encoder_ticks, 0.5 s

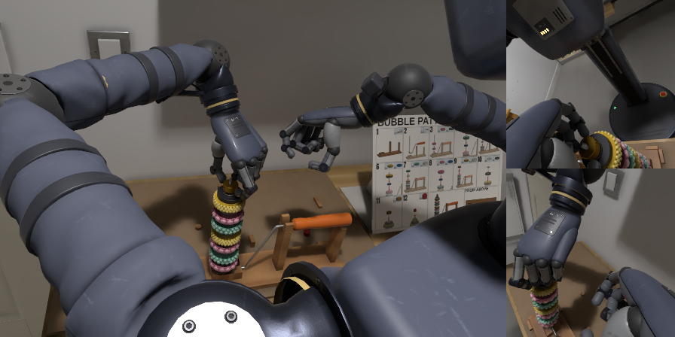R joints 79 49 -68 123 82 -62 54, 443 -41 286, -22 39 -89, 87 50 0, 18, tips 17 23 107, 17 70 108, 6 43 74, -10 41 65, -21 39 60. L joints 99 29 -97 88 135 -94 -98, 442 88 248, 0 1 -100, 92 38 0, 18, tips 17 -24 106, 17 -70 108, 6 -43 73, -10 -41 63, -22 -40 57. Torso joints 705. Base. Camera -45 266 670, 74 -33 -58, -33 -94 11
2950,2604,1276,3453,2978,1343,2661,18,17,23,107,17,70,108,6,43,74,-10,41,65,-21,39,60,3178,2375,946,3047,3580,977,931,18,17,-24,106,17,-70,108,6,-43,73,-10,-41,63,-22,-40,57,705,0,0,2048

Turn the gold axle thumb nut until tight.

2948,2605,1275,3454,2976,1345,2661,18,17,23,107,17,70,108,6,43,74,-10,41,65,-21,39,60,3264,2574,857,3289,3475,1416,1538,18,16,-24,106,16,-70,108,6,-44,74,-10,-40,66,-21,-40,59,706,0,0,2048
